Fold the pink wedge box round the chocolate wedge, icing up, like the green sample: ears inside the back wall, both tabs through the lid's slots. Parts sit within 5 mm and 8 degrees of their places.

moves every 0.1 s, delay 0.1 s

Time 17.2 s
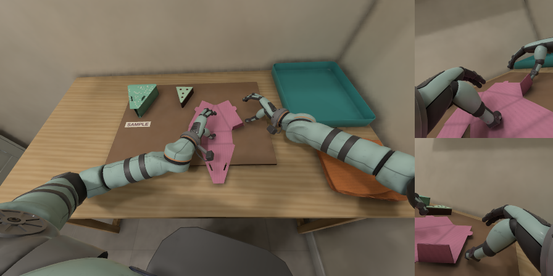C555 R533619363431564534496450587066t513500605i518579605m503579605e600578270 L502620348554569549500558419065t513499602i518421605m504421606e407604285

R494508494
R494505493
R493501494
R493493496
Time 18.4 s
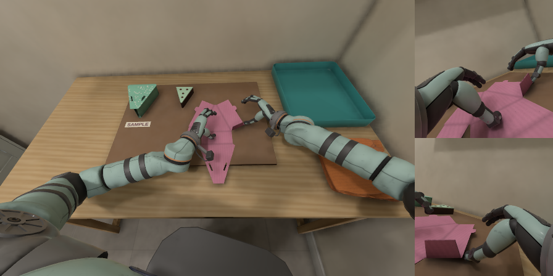C555 R532620362431564534496450587068t513499604i518579605m503579605e599582268 L502620348554569549500558419065t512499602i518421605m504421606e407604285

R491502494t499501500 Lt494511498
R488497494t498499500
R486492495
R486485495
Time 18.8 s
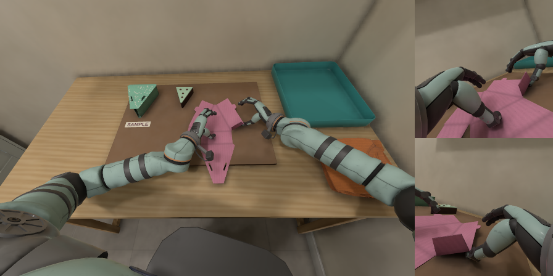C555 R528620360431565533496450587065t512501604i518579605m503579605e598586266 L502620348554569549500558419065t512499602i518421605m504421606e407604285

R486481494t500499501
R484484493
R482488493t501500501
R483492494t502501500
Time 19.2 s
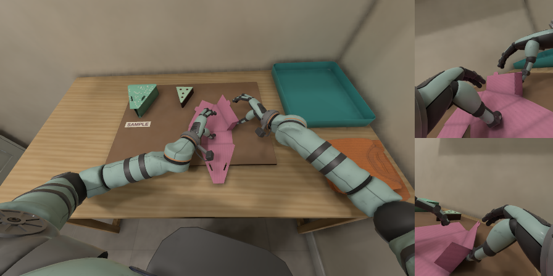C555 R522614358431564534496450587067t511499605i518579605m503579605e593596261 L502620348554569549500558419065t513499602i518421605m504421606e407604285

R486496495t503501500
R491498496
R497499498t503501500
R509501501t504500500
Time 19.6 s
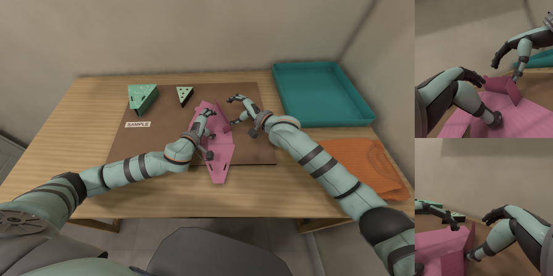C555 R517613356431565534496450587066t511500605i518579605m503579605e588601260 L502620348554569549500558419065t513499602i518421605m504421606e407604285

R520503504
R524508503
R522509498 L500501499
R508501480t499500500e508511481 L500492499
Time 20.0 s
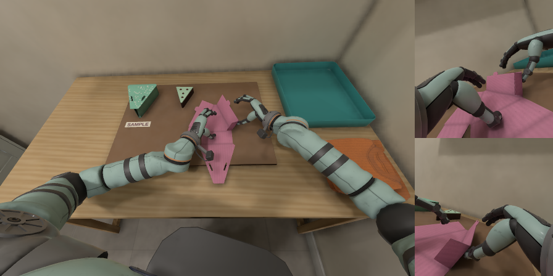C555 R525615357431564534496450587066t514500605i518579605m503579605e594596260 L502620348554569549500558419065t513499602i518421605m504421606e407604285

R492492463e494533465 L496483500500501500500
R482489468503503496500e475539468 L479484503498504497500t498505499
R475491483505506493500e458536478 L461491507496507493500t504494503
R471495492506508492500e450530485 L453496510495508492500t505491504
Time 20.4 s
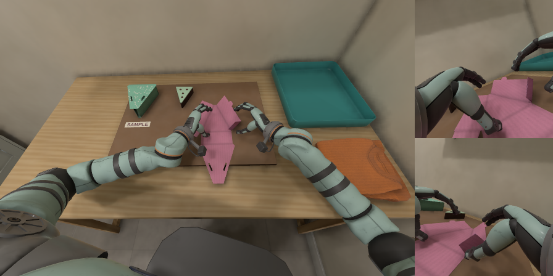C555 R521613346435566538497448585066t513500605i518579605m503579605e591607249 L495615349558568545498556417075t507509601i518421605m504421606e402599286

R470498495506508493500 L452498513495507492500
R471505502505507495500 L454499515496505494500
R473511508503504497500 L460503515497504497500
R484514506501502498500 L479511509e496500492
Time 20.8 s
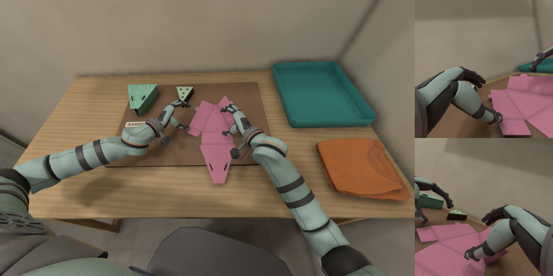C555 R510615346446568549500442581066t513500605i518579605m503579605e570617243 L476615355568565534495550414066t512500604i518421605m504421606e386586280

R495514501 L499517501t501500500e506514495
R501510499 L509514496e509515498
R501506499 L512506495e507510501
Rt498498499 L513501494e506506503
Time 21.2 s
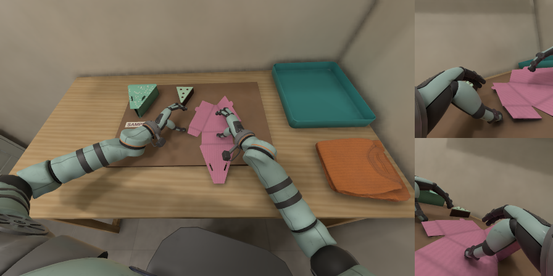C555 R507620348447569550501442581064t515502605i518579605m503579605e564618244 L474621356569565533494550414065t513498605i518421605m504421606e386588277

R500503500t497496499 L515500493e506506504
Rt496494499 L515499493t500504500e505505504
Rt495493499 L514497492e505504503
Rt494491499 L513494491t500505500e504502503
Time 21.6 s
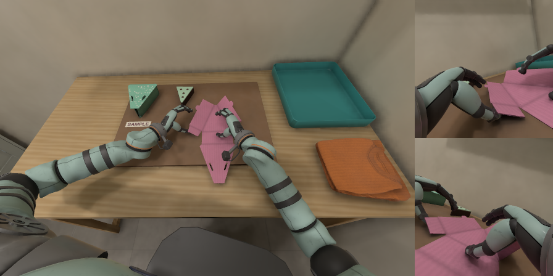C555 R507620348447569550501442581061t516505605i518579605m503579605e564618244 L479621354569565533494550413063t513497605i518421605m504421606e388590279

Rt494490499 L511492492t500505499e503501503
Rt493490499 L509491496e502499506
Rt493489498 L506491501e502497508
Rt492488498 L503494502t501500500e501497505
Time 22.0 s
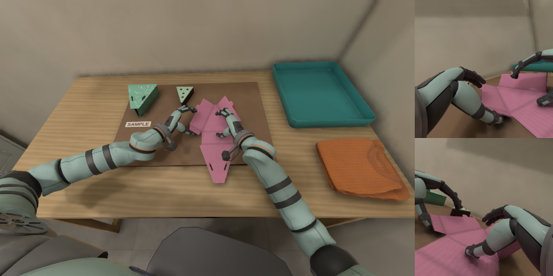C555 R506620348447569550501442581061t515505605i518579605m503579605e564618244 L484618351569565533495550413069t512503604i518421605m504421606e389590280

Rt492487497 Lt501499500e501499502
Rt491487497 Lt502498501
Rt491486497 L501498499t502497501
L501497500t502497501
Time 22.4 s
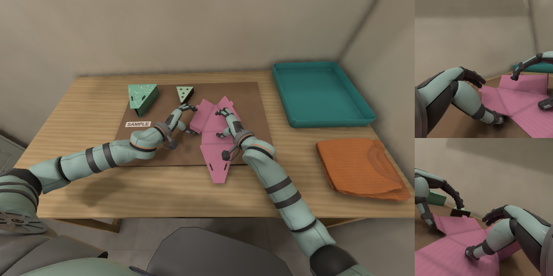C555 R506620348447569550501442581063t515504605i518579605m503579605e564618244 L484617352569565533495550414069t512503604i518421605m504421606e389589281

R502503499t491485497 L503496503t501497500
Rt490485496 L504495507t501497500
Rt490484496 L503496510t501497500
Rt490483495 L502498512t501497500
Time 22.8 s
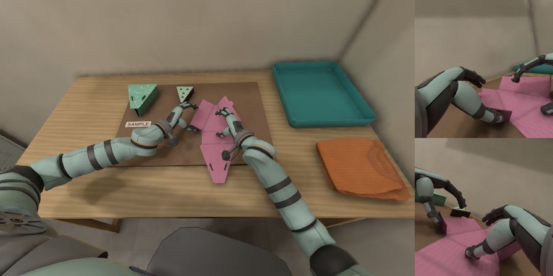C555 R506620348447569550501442581063t514503605i518579605m503579605e564618244 L485616354569565533495550414067t513501604i518421605m504421606e390589283

Rt489483495 L502501511
L503503510t500497501
Rt489483495 L503504508
L501504507t499497501
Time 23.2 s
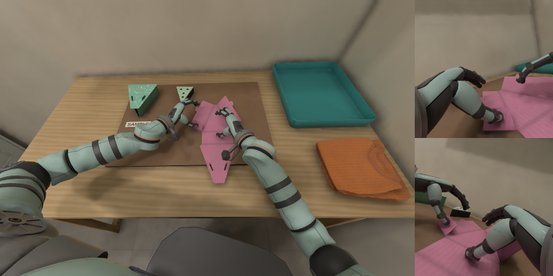C555 R506620348447568550501442581063t514503605i518579605m503579605e564618244 L486617359569565533494550413066t514500605i518421605m504421606e393589286

Rt489484494 L493500507
L483497507t498499500e492492497
Rt489486495 L476500506e489492493
Rt490489496 L476502506t498501499e491496491
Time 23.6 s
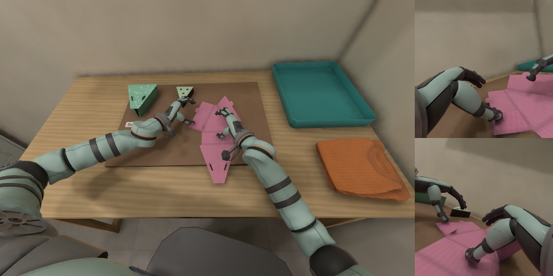C555 R506620348447569550501442581065t513501604i518579605m503579605e564618244 L481618362569565533495550413064t514498605i518421605m504421606e392588286

Rt490489496 L486501504e495499494
L496500501t500502499e499501498
Le500501500
Rt491489497
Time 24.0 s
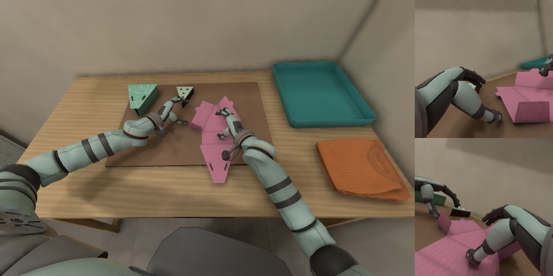C555 R507620348447569549501442581065t512501603i518579605m503579605e564618244 L475619364569565533494550414065t512499604i518421605m504421606e389587283

hold
hold
hold
Rt492489497
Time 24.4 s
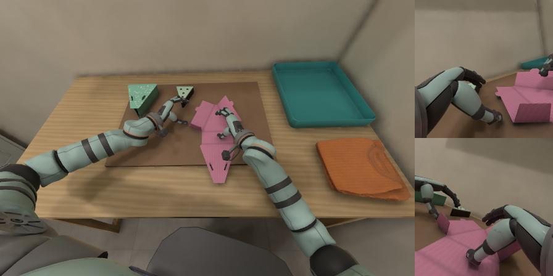C555 R506620348447569549501442582065t512501602i518579605m503579605e564618244 L475619364569565533495550414066t512500604i518421605m504421606e389587283

L502500499
L505505496
L507507494
L509503493
L511499494
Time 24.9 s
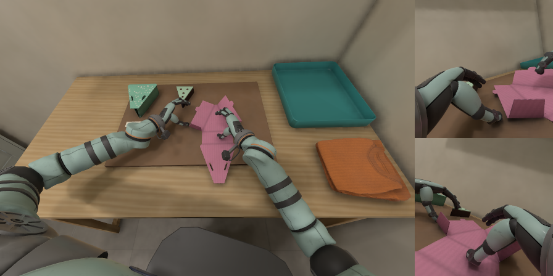C555 R507620348447569549501442582065t512501602i518579605m503579605e564618244 L477620362569565533495550414064t513498604i518421605m504421606e390589283

Rt493489497 L512495495t500504500
L512489495
L514483495t501503501
Rt493489498 L516482494
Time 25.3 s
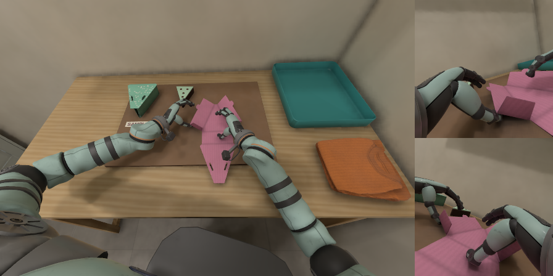C555 R507620348447569549501442582065t512501602i518579605m503579605e564618244 L481619360569565533495550413066t512500604i518421605m504421606e391589284

L518484493e505494511
L518490493e507498509
L516494494t502499500e508503507
L512497495t502498500e506504505
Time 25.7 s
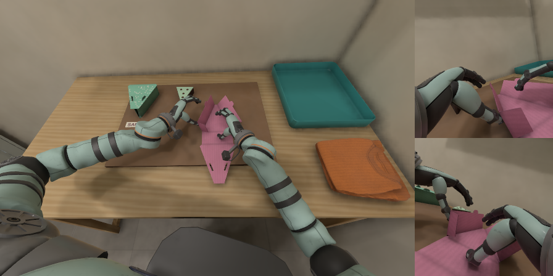C555 R507620348447569550501442581065t512501602i518579605m503579605e564618244 L488613358569565533495550414069t512502605i518421605m504421606e393587288

L507498497e504503503
L499499500t503498500e499500499
Rt494489497 L486501503e493496494
L478505503e488496489
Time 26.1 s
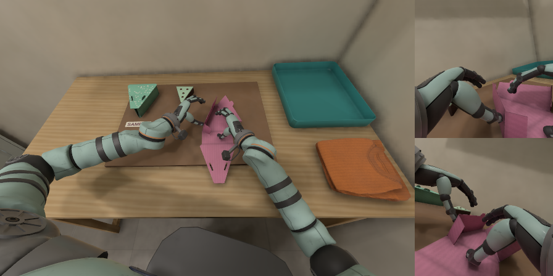C555 R506620348447569549501442582065t512501602i518579605m503579605e564618244 L491612357569565533494550414067t512501605i518421605m504421606e394588289

L476510502t501499499e489499486
R501496495 L477504502499498500500t499500500e489496489
R502481486500499501500 L478485504498494500500e487482497
R502472475500499503500t496490498e510503489 L483476506496490500500
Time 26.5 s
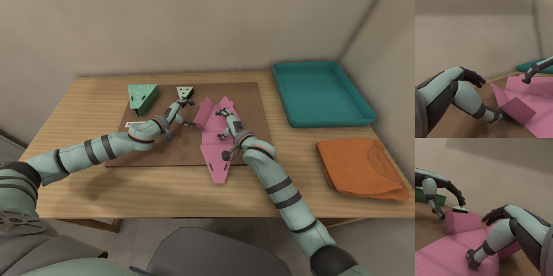C555 R507619347447569549501442582068t511499601i518579605m503579605e564618243 L481615358568565533495549413065t514499604i518421605m504421606e389586284

R502476464499498505500t502503503e520503485 L491480508494487500500t499501500
R502485458497498507500t505507504e527503482 L496488509493485500500
R502490456497498508500t505509504e522504476 L498493510493484500500
R501493456497497508500e513506469 L499494510492484500500
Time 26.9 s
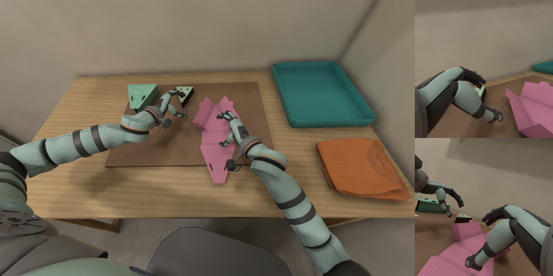C555 R507610333442566547503444583072t509494602i518579605m503579605e571620236 L475608362562568540512542410066t513500605i518421605m504421606e387579287

R500495455497497508500e508506465 L500494510492484500500
R500500455496497509500 L500495510493484501500
R501506456496497509500 L500496510493484501500
R501515459496497509500 L501496510493484501500
